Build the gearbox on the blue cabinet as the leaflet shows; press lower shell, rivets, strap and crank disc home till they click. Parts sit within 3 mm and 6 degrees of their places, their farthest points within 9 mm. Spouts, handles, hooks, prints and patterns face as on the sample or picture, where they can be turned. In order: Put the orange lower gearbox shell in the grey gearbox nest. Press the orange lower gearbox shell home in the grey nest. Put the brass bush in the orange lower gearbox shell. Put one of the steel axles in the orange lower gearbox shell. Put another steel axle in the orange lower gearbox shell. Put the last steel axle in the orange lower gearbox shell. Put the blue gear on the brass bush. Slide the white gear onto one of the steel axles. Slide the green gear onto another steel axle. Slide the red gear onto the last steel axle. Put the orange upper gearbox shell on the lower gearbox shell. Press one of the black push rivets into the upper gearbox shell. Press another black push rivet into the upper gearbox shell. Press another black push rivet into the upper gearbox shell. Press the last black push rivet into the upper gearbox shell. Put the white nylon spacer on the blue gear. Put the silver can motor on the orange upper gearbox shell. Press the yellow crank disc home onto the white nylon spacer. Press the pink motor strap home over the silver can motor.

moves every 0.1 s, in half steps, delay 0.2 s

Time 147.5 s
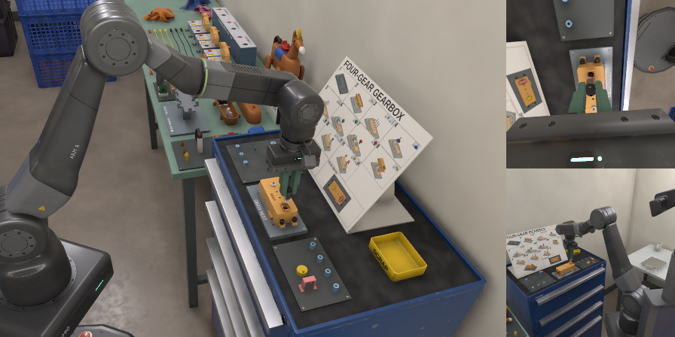C538 R528667441500600500405500469014e444572425

hold
hold
hold
R497502497
R497506497
R497512499
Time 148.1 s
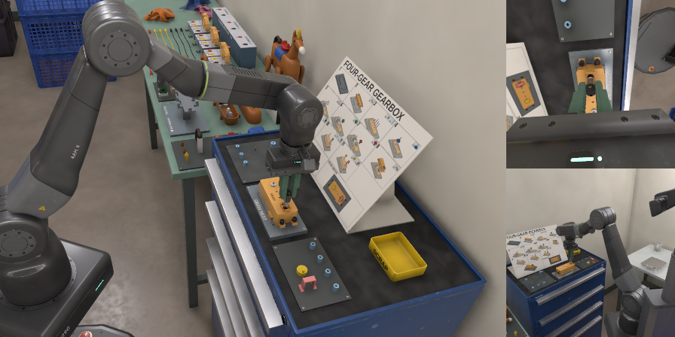C538 R528669441500600500405500469014e445572426

R497516499499502498500
R499516498497502492500
R499510496496500489500
R497506499497498491500
R496506499
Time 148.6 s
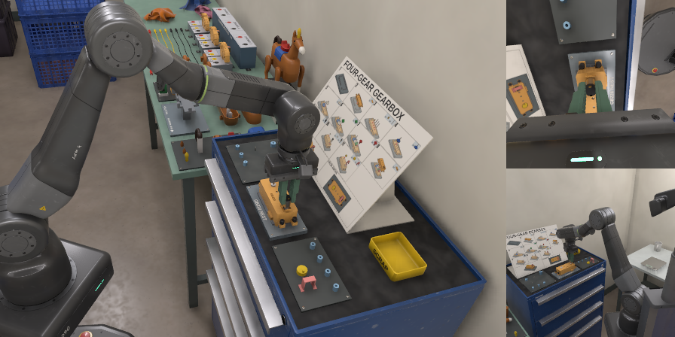C538 R529673440503600498405502470014e446573426

R496502499
R494502500
R494502500501500502500
R494502500501500504500
R497500499503500508500
